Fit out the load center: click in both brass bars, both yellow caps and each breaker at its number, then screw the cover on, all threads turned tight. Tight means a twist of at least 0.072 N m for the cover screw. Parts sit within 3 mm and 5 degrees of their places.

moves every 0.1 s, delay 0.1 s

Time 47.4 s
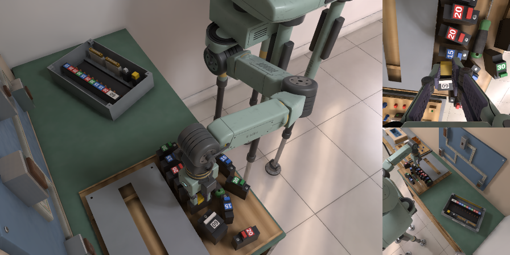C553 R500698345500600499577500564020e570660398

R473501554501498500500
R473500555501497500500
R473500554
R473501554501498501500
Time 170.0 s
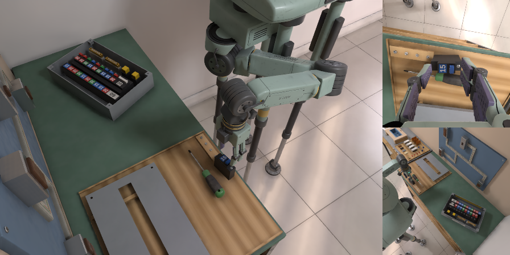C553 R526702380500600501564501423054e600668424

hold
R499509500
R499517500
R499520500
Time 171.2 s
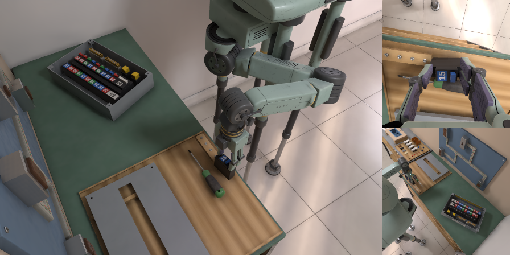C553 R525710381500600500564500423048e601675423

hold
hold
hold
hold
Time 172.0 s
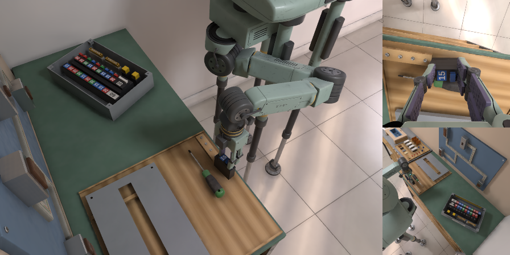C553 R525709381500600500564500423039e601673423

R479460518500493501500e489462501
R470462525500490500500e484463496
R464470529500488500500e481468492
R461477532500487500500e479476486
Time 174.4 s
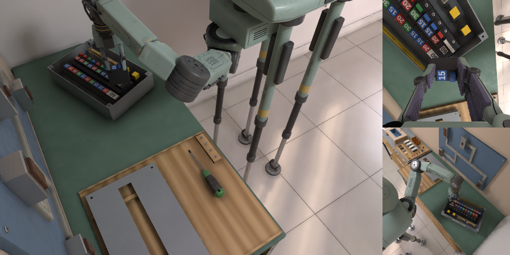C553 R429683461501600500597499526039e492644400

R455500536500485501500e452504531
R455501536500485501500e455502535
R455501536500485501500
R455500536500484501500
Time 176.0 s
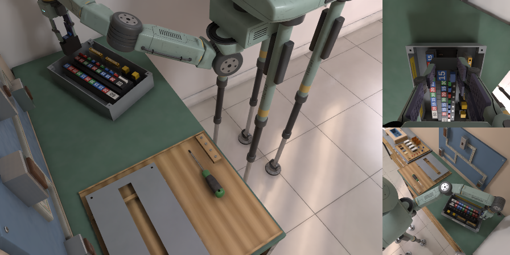C553 R375687506500600500561500579039e446649455

R500510499
R501521499
R501536499
R501544499
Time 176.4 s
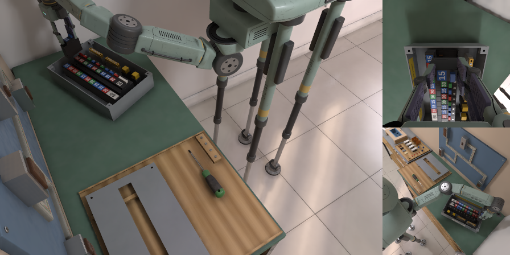C553 R375691506500600500561500579039e446650453

R501539499
R500528499
R500519499
R500515499
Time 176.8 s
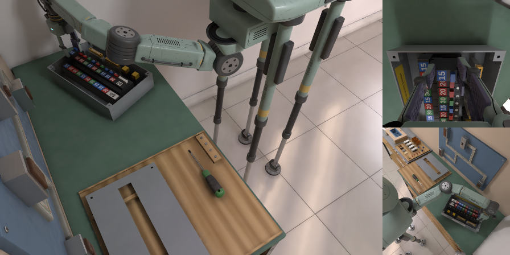C553 R376707506501600500561499579039e444657448

R500514500
R500514500
R499515499499500500500
R499514499
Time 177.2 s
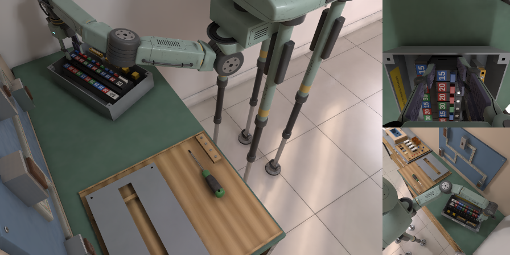C553 R376709506500600501561500579039e444658448

R499510499
R499505499
R499501499
R499498499
R499497499
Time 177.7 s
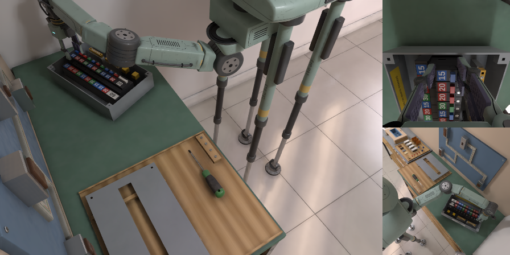C553 R376709506500600501561499579039e444657447

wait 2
R499497499499500500510
R499497499499500500509
hold
R500500501
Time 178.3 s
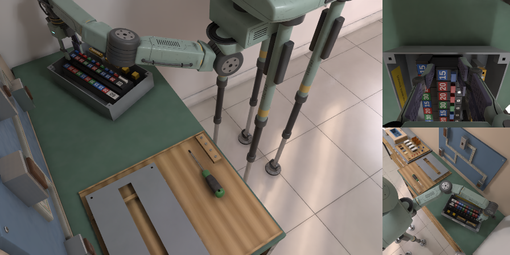C553 R375708505500600500561500579048e444657448

R501495501
R501486500
R503478493500501500540
R507475482500501500540
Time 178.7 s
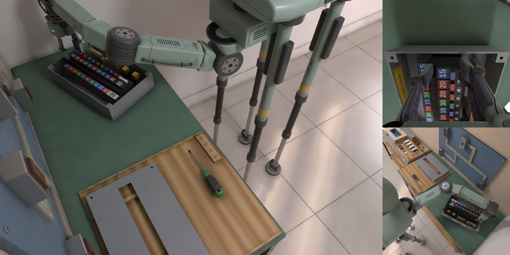C553 R376706506500600500561500579048e445656448

R512478468500502500540
R517486456500503500540
R520493449500503500540
R521498446500503499533
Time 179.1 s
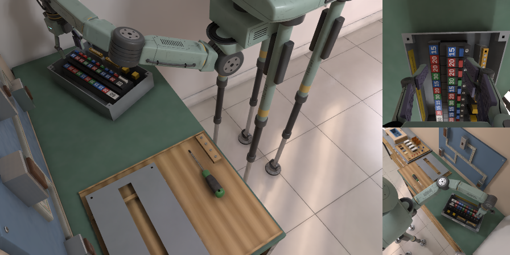C553 R380697494500600500564501577072e450651439

R521500447500503499500
R522500447500503499500
R522500447500503499500
R522500446500503499500
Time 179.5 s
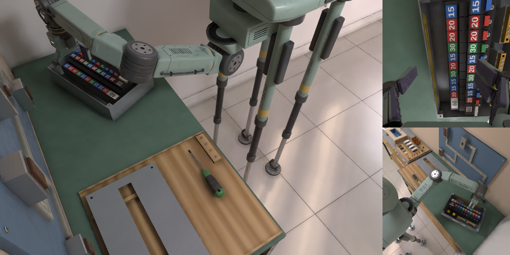C553 R390697470499600500567500574105e465650416

R521501447500503499500
R522501447500503499500
R522500447500504500500
R522500448500504500500
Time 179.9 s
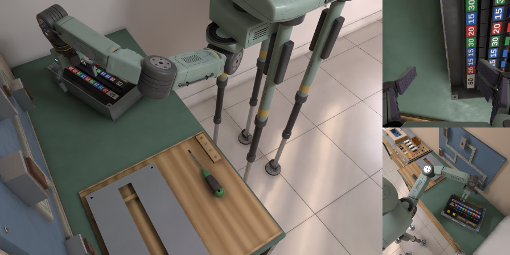C553 R398697450500600500570500571105e476651406

R523500447499503499500
R523500448499503499500
R522500449500503499500
R522500447500503500500
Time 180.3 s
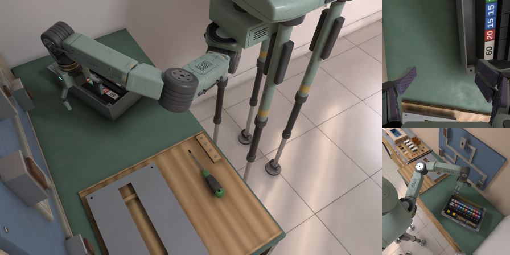C553 R407697429500600500574500568105e490653397

R523500447500503500500
R524500447499503500500
R523500449500503499500
R523500449500503499500
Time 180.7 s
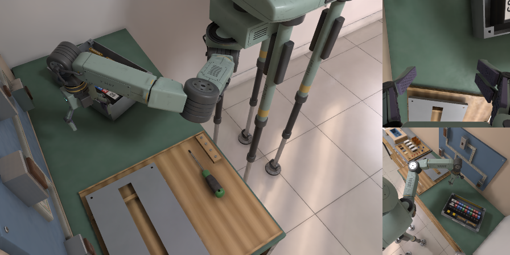C553 R417697407500600500577500564105e504656390

R523500448500503500500
R524500448499503500500
R524501447499503500500
R524501449499503500500
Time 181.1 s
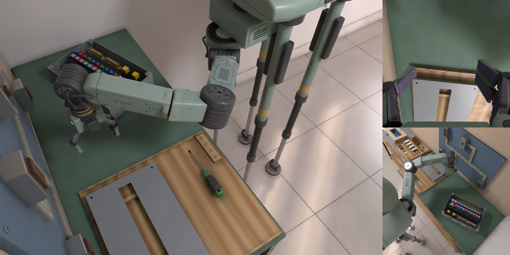C553 R426697385500600501580500561105e514658387

R524502448500503500500
R524503448499504500500
R524506450499504499500
R524509450499503499500
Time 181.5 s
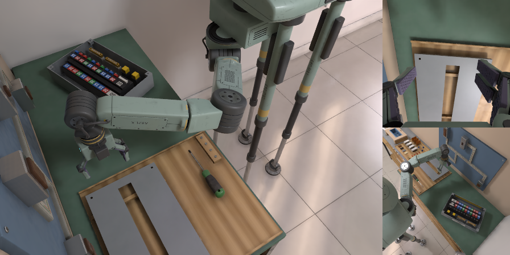C553 R436697364499600501583500556105e521661386

R523513450500503500500
R521518451499503500500
R514523451499502500500
R502526454499502500500
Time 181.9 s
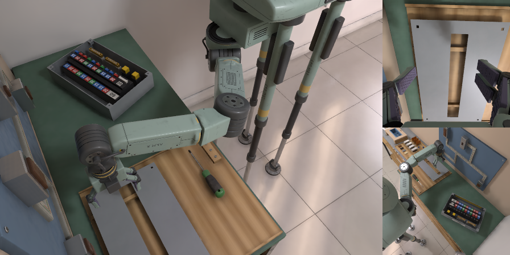C553 R447704341500600500585500552105e522666384

R493526462
R492525475
R494517488
R497508495
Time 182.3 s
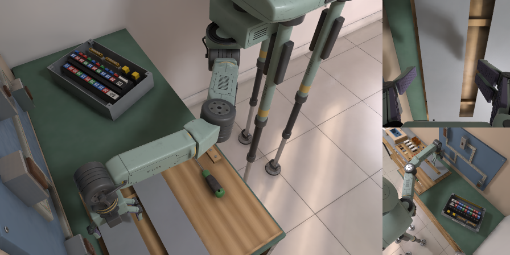C553 R446713328500600501586499551105e514669384

hold
hold
hold
R499508501
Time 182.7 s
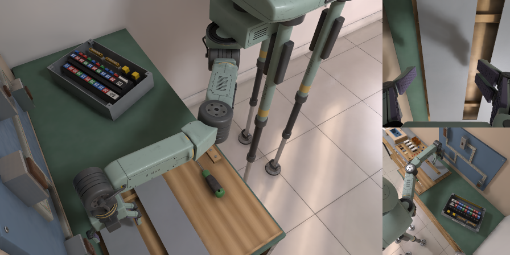C553 R445715327500600500586500551105e513670384

R500517501
R500520500
R500516500
R500509500
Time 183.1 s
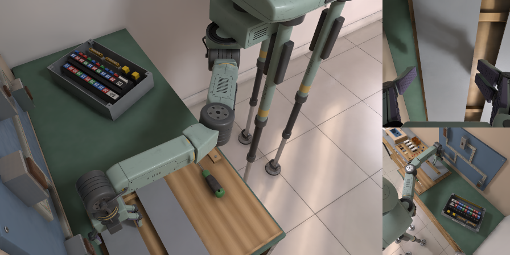C553 R445720327500600500586500551105e514673384

hold
R500500500
R500499500500500500479
hold
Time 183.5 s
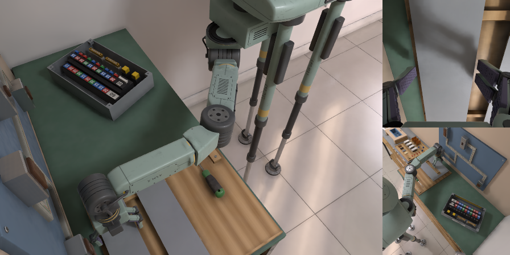C553 R445722327500600500586500551105e515674383

hold
hold
hold
hold
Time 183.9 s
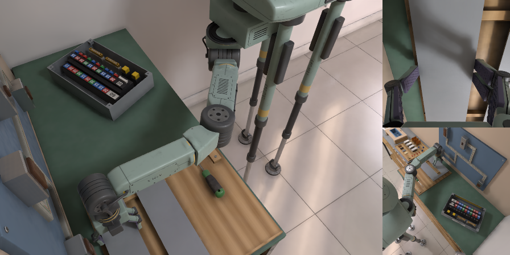C553 R445722327500600500586500551096e515674383

hold
hold
R500499501
R501494503
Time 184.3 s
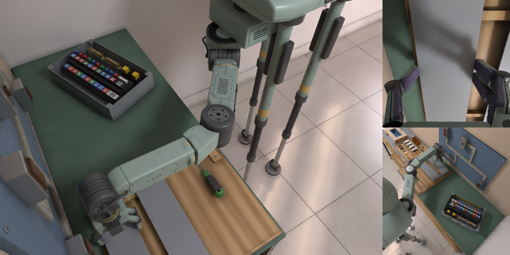C553 R445722327500600500586500551096e515674383

R503487507
R507478517
R510473527
R506469532501499498500
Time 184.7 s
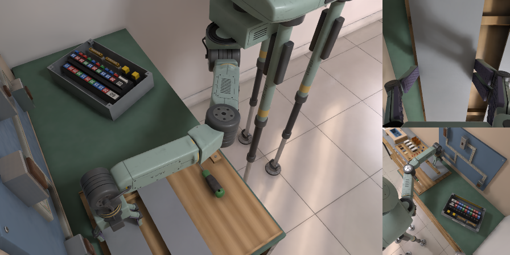C553 R447717332498600499586502551096e523671383

R499469533501498498500
R489471537501498498500
R483476540501498498500
R479479543501498498500
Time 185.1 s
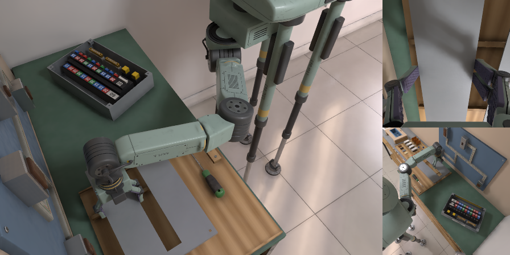C553 R446707343498600499584502554096e526667384

R479483543501497498500
R478486545501497498500
R478489546501497498500
R478491546501498498500
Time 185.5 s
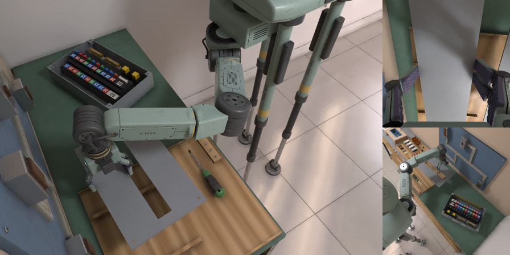C553 R438701361498600499581502558096e523662385

R479492545501498498500
R479494546501497498500
R479495546501497498500
R479496547501498499500
